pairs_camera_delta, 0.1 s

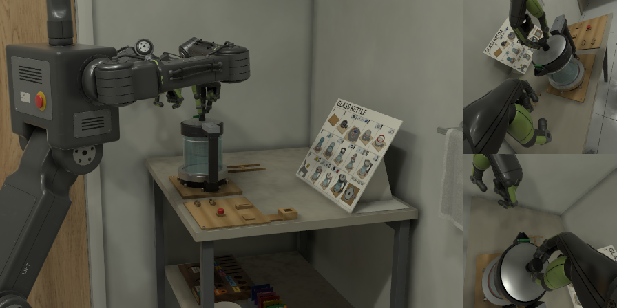R -93 -142 2137, -1 97 24, 38 -22 90, 21, tips 14 30 124, 24 67 126, 6 65 125, -10 41 63, -21 39 57. L -217 -154 2295, -2 97 25, -91 -12 40, 20, tips 17 -23 106, 17 -72 107, 6 -44 74, -10 -40 66, -21 -39 60. Base. Camera 623, 0 -97 -24

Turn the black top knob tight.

R: position x=+0 y=+6 z=+2 rotation rx=-0.1 ry=+3.4 rz=+1.2 grip=-15 thumb thumb_x=+4 thumb_y=+27 thumb_z=-10 index index_x=-3 index_y=-15 index_z=-5 middle middle_x=+0 middle_y=-11 middle_z=-5 ring ring_x=+0 ring_y=+0 ring_z=-2 little little_x=+1 little_y=+1 little_z=-2 | L: position x=+0 y=+0 z=+0 grip=+1 thumb thumb_x=+0 thumb_y=+0 thumb_z=+0 index index_x=+0 index_y=+0 index_z=+1 middle middle_x=+0 middle_y=+0 middle_z=+0 ring ring_x=+0 ring_y=+0 ring_z=+0 little little_x=+0 little_y=+0 little_z=+0 | base forward=+0 left=+0 turn_left=+0.0
